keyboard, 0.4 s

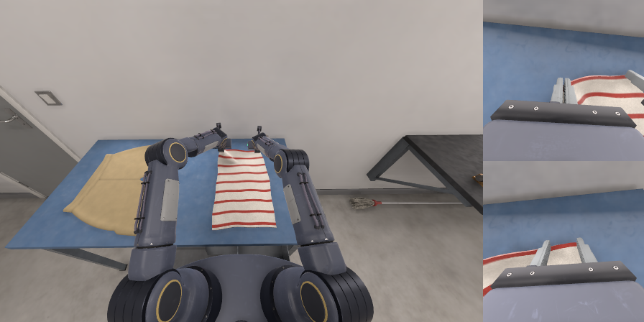R 91 719 747, -1 80 60, 100 0 2, 52. L -112 677 705, -1 84 55, 100 0 1, 3. Base. Camera 960, 0 75 66, 100 0 0

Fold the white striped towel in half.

R> a1 f16 w4 i1 L> x2
